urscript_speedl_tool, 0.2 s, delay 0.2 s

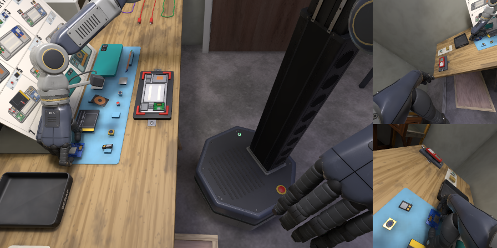R -292 562 328, -1 100 0, -1 0 -100, 30, tips 16 16 107, 16 79 108, 6 44 74, -10 40 66, -22 39 59. L 167 304 117, 0 100 0, 89 0 45, 96, tips 15 12 123, 21 -106 124, 4 -106 125, -13 -107 122, -28 -104 102. Base. Camera 1420, -1 81 59, 100 1 0

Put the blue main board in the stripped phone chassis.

speedl(in_tool([0.000, 0.000, 0.000, 0.00, 0.00, 0.00]), a=5) # right
rq_move(193) # right
set_thumb([0.002, 0.036, -0.005]) # right
set_index([0.002, -0.039, 0.000]) # right
set_middle([0.000, 0.000, 0.000]) # right
set_ring([0.000, 0.000, 0.000]) # right
set_little([0.000, 0.000, 0.000]) # right
speedl(in_tool([0.000, 0.000, 0.000, 0.00, 0.00, 0.00]), a=5) # left
rq_move(0) # left
set_thumb([0.000, 0.000, 0.000]) # left
set_index([0.000, 0.000, 0.000]) # left
set_middle([0.000, 0.000, 0.000]) # left
set_ring([0.000, 0.000, 0.000]) # left
set_little([0.000, 0.000, 0.000]) # left
set_base([0.000, 0.000, 0.00])
